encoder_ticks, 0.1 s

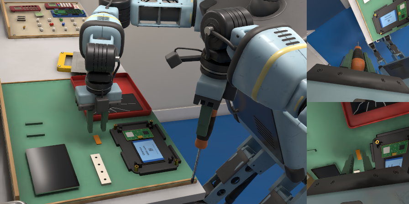R joints 114 25 -91 98 -94 88 -17, 496 -81 50, -2 -1 -100, -100 -1 2, 26. L joints 144 55 -86 128 117 -100 36, 361 220 248, 0 -1 -100, -64 -77 1, 29. Torso joints 385. Base. Camera 758 813 708, -36 -78 -52, -93 35 13
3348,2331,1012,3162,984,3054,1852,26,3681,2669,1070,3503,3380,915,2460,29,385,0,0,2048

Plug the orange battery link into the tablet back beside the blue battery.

3329,2329,1002,3156,965,3038,1850,26,3681,2669,1070,3502,3380,914,2460,0,385,0,0,2048
